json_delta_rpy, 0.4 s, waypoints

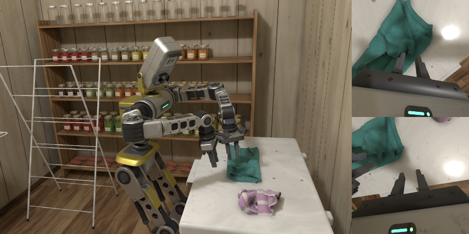R 436 -244 955, 19 17 -97, 6 -99 -16, 30. L 490 -106 925, 16 -14 -98, -80 -60 -5, 28. Base. Camera 724 -1401 1535, -35 89 -30, 93 36 -4

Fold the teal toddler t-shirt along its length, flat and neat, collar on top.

{"right": {"position": {"x": 0.3, "y": 0.6, "z": 0.3}, "rotation": {"roll": -0.1, "pitch": 0.0, "yaw": 0.0}}, "left": {"position": {"x": -1.2, "y": 106.8, "z": 20.4}, "rotation": {"roll": 7.6, "pitch": -2.0, "yaw": -11.9}}, "base": {"forward": 0.0, "left": 0.1, "turn_left": 0.0}}
